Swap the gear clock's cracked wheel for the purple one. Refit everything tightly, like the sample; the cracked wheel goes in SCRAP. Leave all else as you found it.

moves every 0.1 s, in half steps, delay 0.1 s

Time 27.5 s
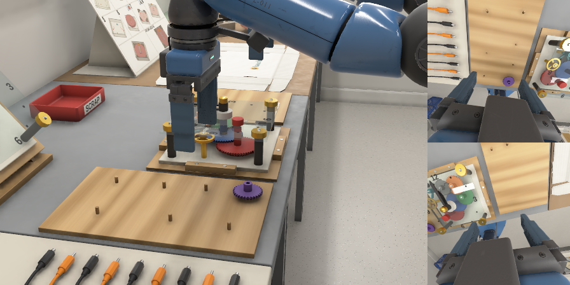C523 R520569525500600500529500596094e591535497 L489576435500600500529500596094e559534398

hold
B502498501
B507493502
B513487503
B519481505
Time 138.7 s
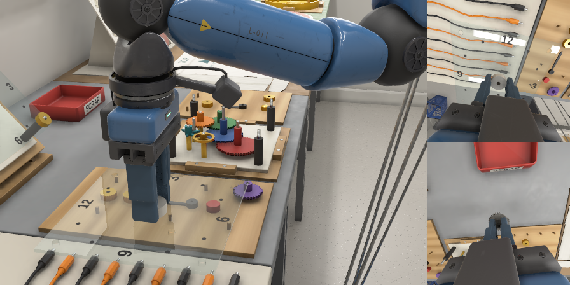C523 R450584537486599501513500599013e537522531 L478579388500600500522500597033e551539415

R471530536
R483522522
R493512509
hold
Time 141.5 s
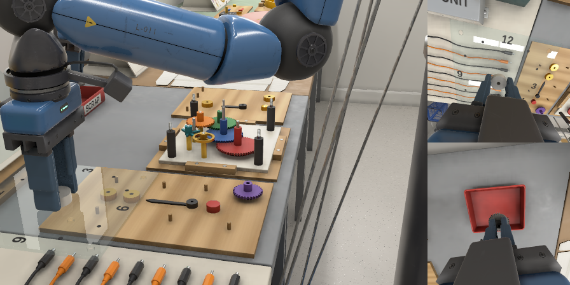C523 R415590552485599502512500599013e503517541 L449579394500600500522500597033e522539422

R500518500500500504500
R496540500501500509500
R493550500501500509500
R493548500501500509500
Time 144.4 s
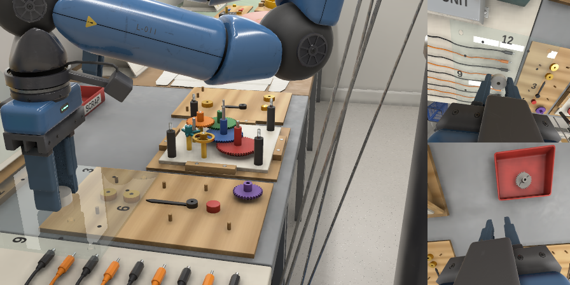C523 R435583522483599503515500599026e525532528 L449579394500600500522500597033e522539422

R557500412498502492500
R556500410499502494500
R556502410499502494500
R557500412499502494500
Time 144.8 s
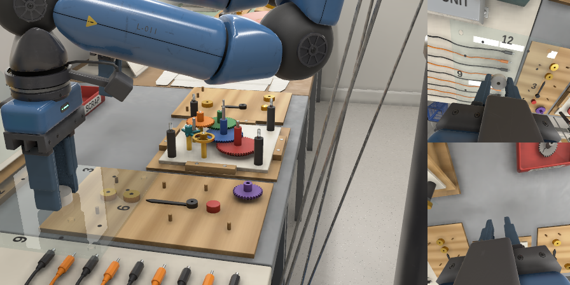C523 R447583502488599502517500599026e531534523 L449579394500600500522500597033e522539422

R557500412499502494500
R557500412499504494500
R556500410497504495500
R557500409497502495500
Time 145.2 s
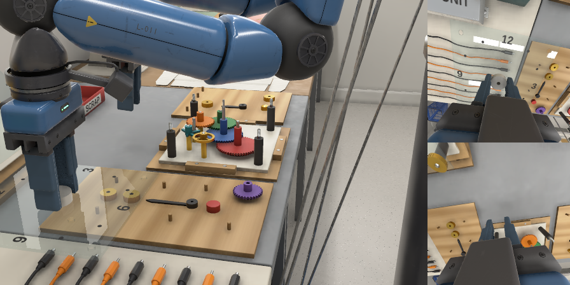C523 R459583483492600502520499598026e535535518 L449579394500600500522500597033e522539422

R558500411499502494500
R557500412499502494500
R555502413498502492500
R553506417498502492500
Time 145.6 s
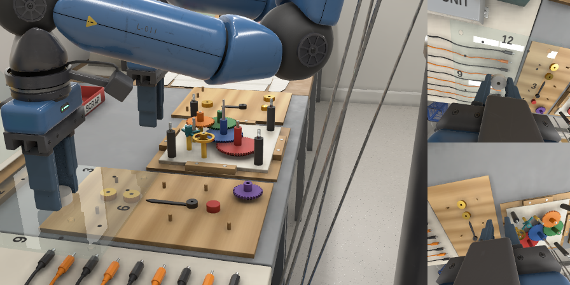C523 R472584463496600501521499598026e536533511 L449579394500600500522500597033e522539422

R538512440
R517510474
hold
hold
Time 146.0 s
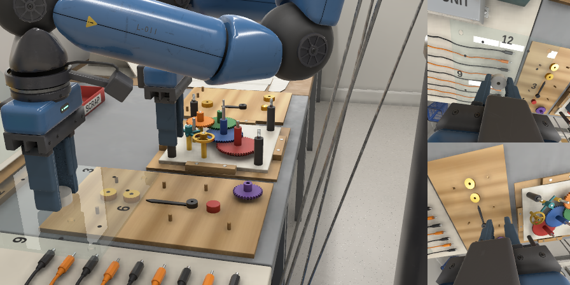C523 R479586452499600501522499598026e536533508 L449579394500600500522500597033e522539422

hold
hold
B499500500
B492502500
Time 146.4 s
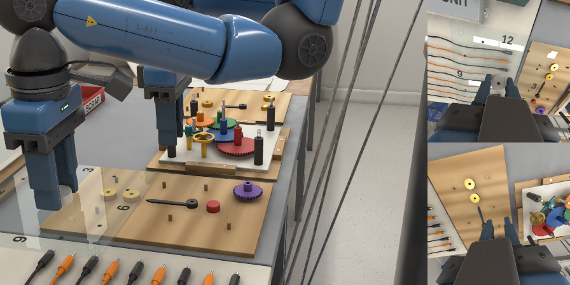C523 R478586453499600501522500598026e536533508 L449579394500600500522500597033e522539422

B478504500
B462507500
B452509500
B447510500
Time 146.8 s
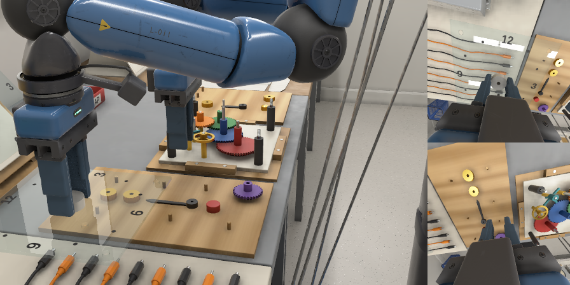C523 R488586449500600500522500598026e550533502 L458580390501600500522500597033e535539416

B447509500
B453508500
B465507500
B481504500
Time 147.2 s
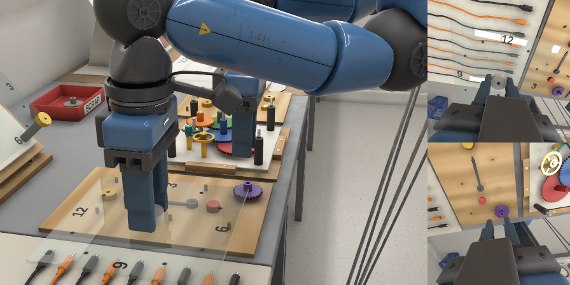C523 R511585439498600501522500598026e569533494 L482578380499600501522499597033e555539408

hold
hold
hold
hold
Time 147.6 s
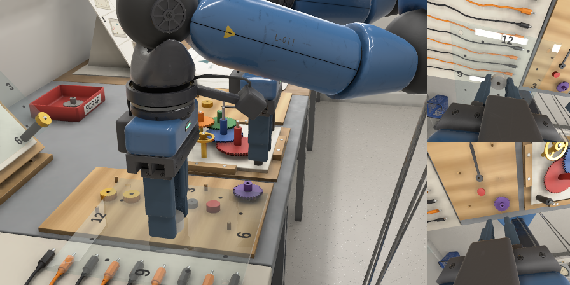C523 R512586438499600501522500598026e570533493 L482579380500600500522500597033e555539407

hold
hold
hold
hold
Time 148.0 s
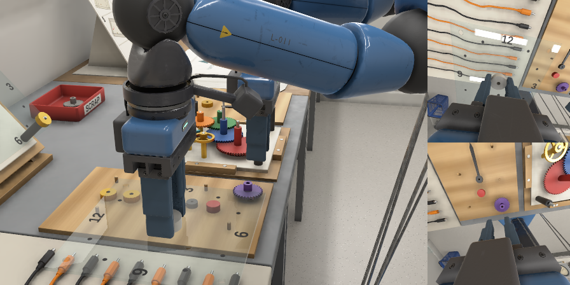C523 R513585438499600501522500598026e570533493 L484579380500600500522500597033e556539407

hold
hold
R498510504
R496520509
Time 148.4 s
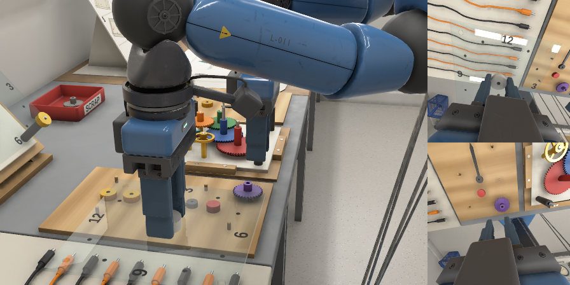C523 R512586438499600500522500598026e570533493 L483579380500600500522500597033e556539407

R492528514499500498500
R487534517
R489530516
R493520511500502500500
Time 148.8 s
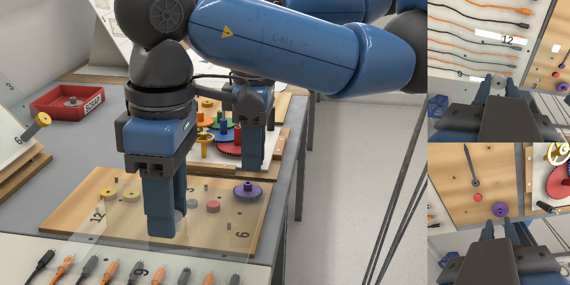C523 R510592441500600500522500598026e569533494 L483579380500600500522500597033e556539407

R496508505
hold
hold
hold
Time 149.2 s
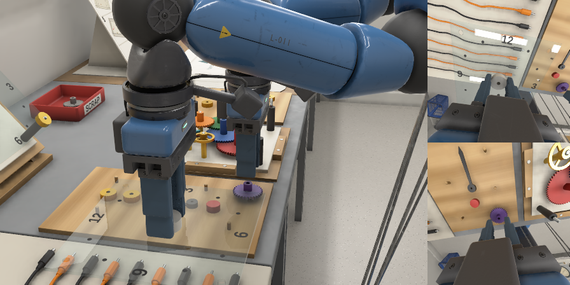C523 R509594442500600500523500597026e569533495 L483579380500600500522500597033e556539407

hold
hold
R500516500
R499532503
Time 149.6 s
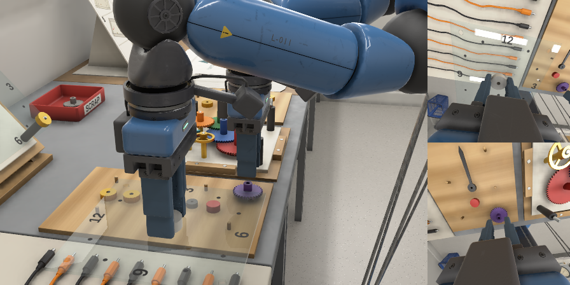C523 R509596442500600500523500597026e569533495 L483579380500600500522500597033e556539407

R499536503
R500530500
R500518500
hold
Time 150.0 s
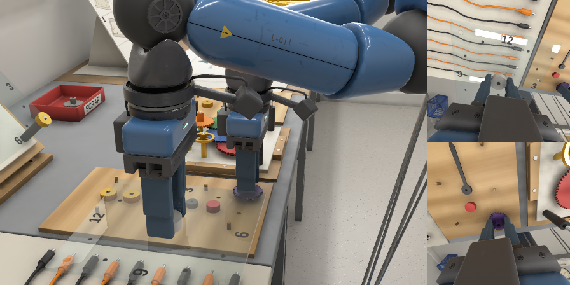C523 R509602442500600500523500597026e569533494 L483579380500600500522500597033e556539407

hold
R500498500500500500474
hold
hold
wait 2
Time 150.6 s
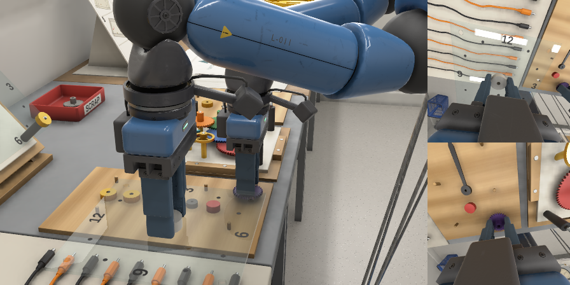C523 R509602442500600500523500597013e568532494 L483579380500600500522500597033e556539407

R503500501
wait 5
R503500501
hold
hold
R503484501
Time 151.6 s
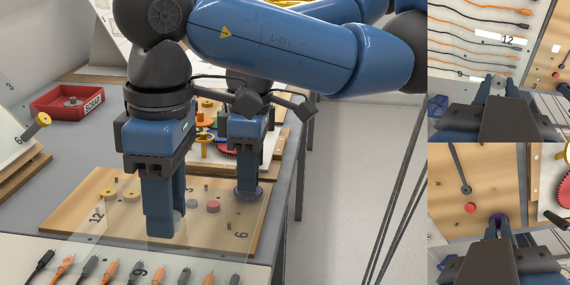C523 R509602442500600500523500597013e569533495 L483579380500600500522500597033e556539407

R503468501
R501454502
R499442503
R495422510
